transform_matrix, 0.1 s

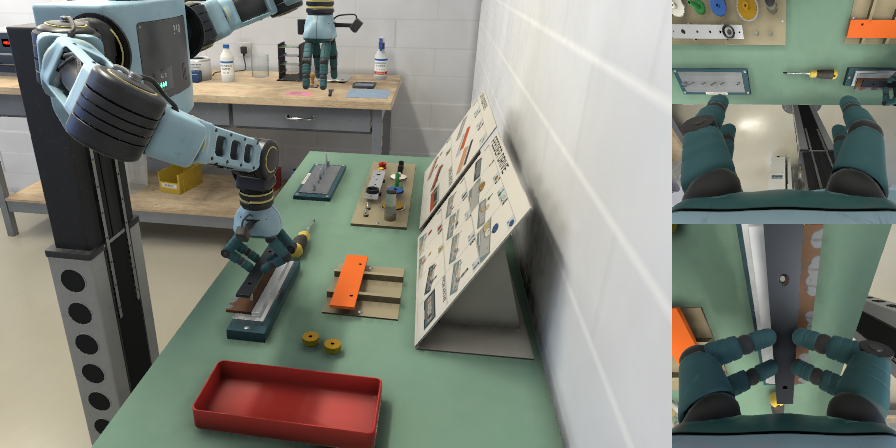R 340 -171 64, 0 0 -100, -100 1 0, 13, tips 19 -14 109, 19 15 109, -19 15 109, -19 -14 109. L 381 199 355, 0 0 -100, 0 -100 0, 112, tips 19 66 131, 19 -66 131, -19 -66 131, -19 66 131. Base. Camera 638 -1050 577, -16 90 -41, 98 18 0
right matrix: -0.008 -1.000 -0.002 0.340 -1.000 0.008 0.000 -0.171 0.000 0.002 -1.000 0.064; gripper: 0.013; thumb: 0.019 -0.014 0.109; index: 0.019 0.015 0.109; middle: -0.019 0.015 0.109; ring: -0.019 -0.014 0.109
left matrix: 1.000 0.001 -0.002 0.381 0.001 -1.000 0.000 0.199 -0.002 0.000 -1.000 0.355; gripper: 0.112; thumb: 0.019 0.066 0.131; index: 0.019 -0.066 0.131; middle: -0.019 -0.066 0.131; ring: -0.019 0.066 0.131
base: 0.000 0.000 0.000

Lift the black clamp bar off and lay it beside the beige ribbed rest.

right matrix: -0.009 -1.000 -0.003 0.347 -1.000 0.009 0.000 -0.169 0.000 0.003 -1.000 0.065; gripper: 0.000; thumb: 0.019 -0.008 0.105; index: 0.019 0.006 0.103; middle: -0.019 0.006 0.103; ring: -0.019 -0.005 0.103
left matrix: 1.000 0.000 -0.002 0.381 0.000 -1.000 -0.001 0.199 -0.002 0.001 -1.000 0.355
